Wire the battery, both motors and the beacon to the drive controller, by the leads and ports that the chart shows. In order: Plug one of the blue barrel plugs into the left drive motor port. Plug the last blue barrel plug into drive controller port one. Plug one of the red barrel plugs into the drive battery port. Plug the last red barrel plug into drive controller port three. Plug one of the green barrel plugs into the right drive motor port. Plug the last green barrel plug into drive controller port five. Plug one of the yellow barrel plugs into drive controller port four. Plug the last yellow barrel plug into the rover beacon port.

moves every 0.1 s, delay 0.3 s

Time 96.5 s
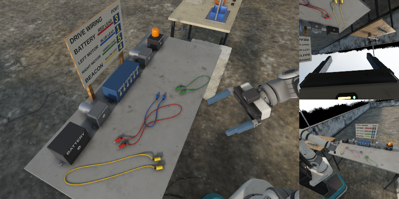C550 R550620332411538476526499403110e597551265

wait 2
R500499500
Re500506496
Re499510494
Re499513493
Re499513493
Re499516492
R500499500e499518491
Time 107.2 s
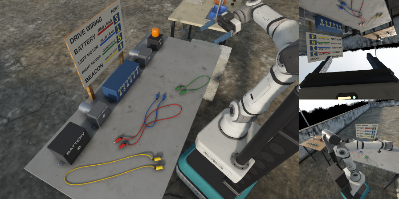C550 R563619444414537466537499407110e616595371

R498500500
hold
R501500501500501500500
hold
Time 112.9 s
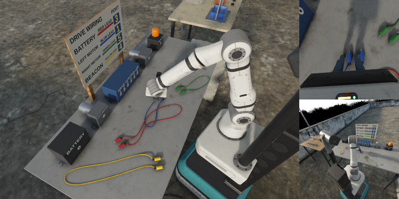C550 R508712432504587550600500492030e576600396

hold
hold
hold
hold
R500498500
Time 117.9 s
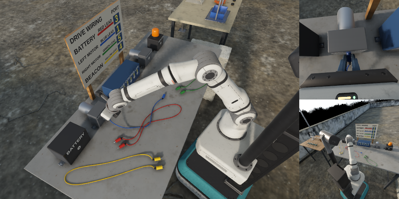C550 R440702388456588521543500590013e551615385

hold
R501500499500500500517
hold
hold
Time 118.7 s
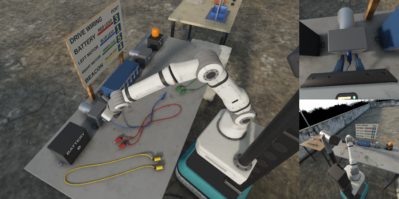C550 R441703387454586521543500591030e552614385

R521475497496507499500
R526480503494513498500
R530487509492516498500
R532491512491517499500
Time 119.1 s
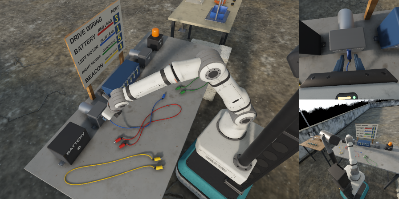C550 R443698386455587521544500590030e555612385

R534495514491517500500
R533496515491518500500
R533498516491518500500
R533499517492518501500
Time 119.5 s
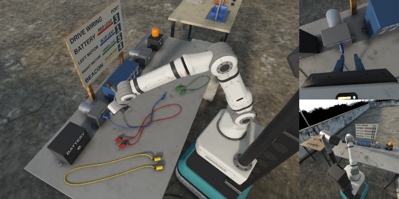C550 R455692389461590520561508579030e564606387

R534500518493518501500
R534501518494518500500
R534501519495518499500
R533502518496519499500
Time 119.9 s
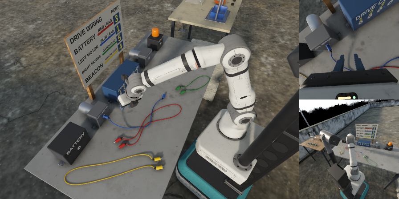C550 R468691396465592518578517560030e574601390

R533502519498519498500
R533502519499519496500
R532502519500519495500
R532503518502519494500
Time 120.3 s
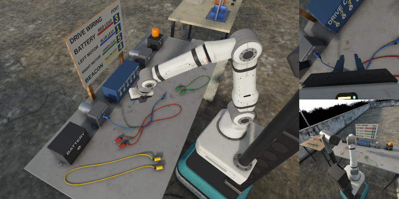C550 R481692404470593519591521537030e583598392

R530504518503518493500
R530505518504518493500
R529505518505518493500
R529505517505517492500
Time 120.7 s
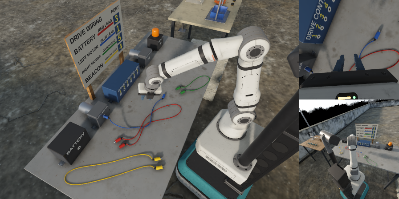C550 R494693412482595526598516511030e588596393

R527507517506517492500
R526509518506517493500
R522513517506516494500
R517515514505514495500
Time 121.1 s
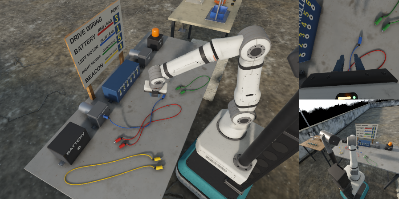C550 R506695419498594534599506488030e589596394

R510511508504509497500
R504504503
hold
hold
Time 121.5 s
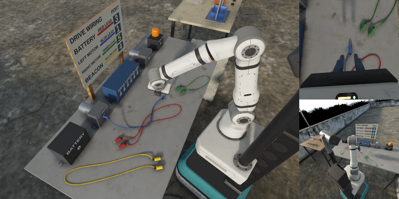C550 R515700426514591540594500466030e585597395

hold
R501508504
R503516508500499500500
R504522510499498500500
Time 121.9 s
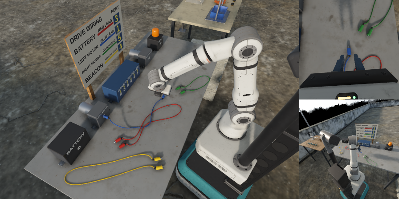C550 R516701427516590541593500463030e584597395

R505522510
R504518508500499500500
R502513506
R501507503
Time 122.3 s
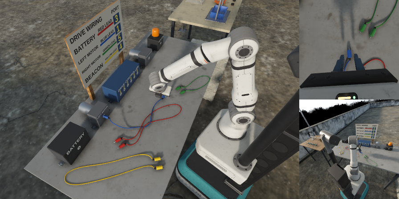C550 R517707430516590540594499465030e582598396

hold
hold
hold
R500499500500500500470
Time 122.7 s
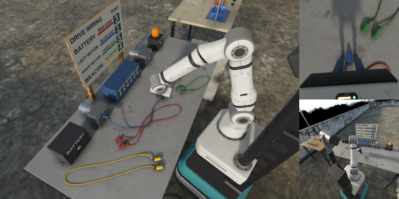C550 R517712432516590541594499465030e579599397

hold
hold
R500500500
hold
hold
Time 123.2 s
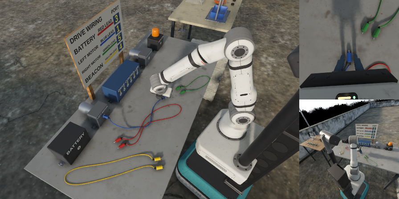C550 R517712432516590541594499465022e579599397

R500495500500499500500
R500484500499498500500
R498476499498494501500
R496474499496488502500
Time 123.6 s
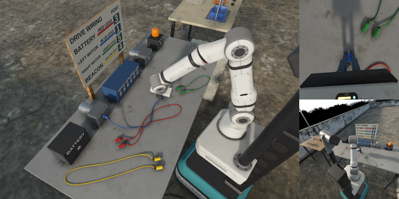C550 R517712432516590541594499465014e579599397

R492477497495483502500
R487479496495481502500
R482482495495481502500
R478485494496481503500
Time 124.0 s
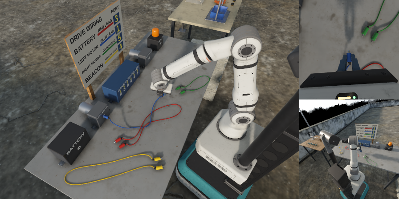C550 R517704432511591539596500474014e585597397

R476488494496480503500
R475491493497480503500
R473494493498480502500
R473496492499480502500
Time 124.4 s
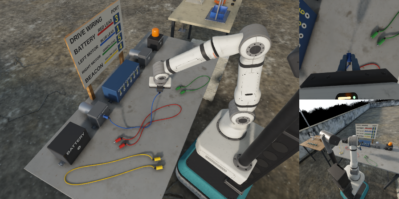C550 R510697430498594535600502500014e591596396

R472498492500480502500
R473499492500480502500
R472500493501480501500
R472501493501480501500
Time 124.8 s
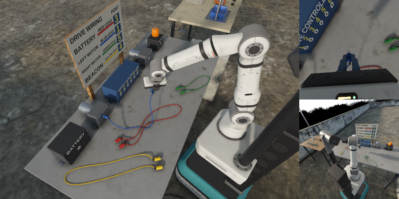C550 R500694427487595530596505528014e589596396

R472502494502480501500
R473504495503480501500
R472505496503480501500
R473507497504481501500
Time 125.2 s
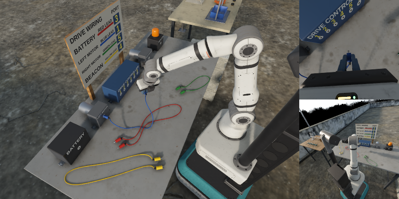C550 R488694423477594526584506553014e584597396

R474509498504481502500
R475511499504481503500
R477513501504482503500
R481514503504485502500
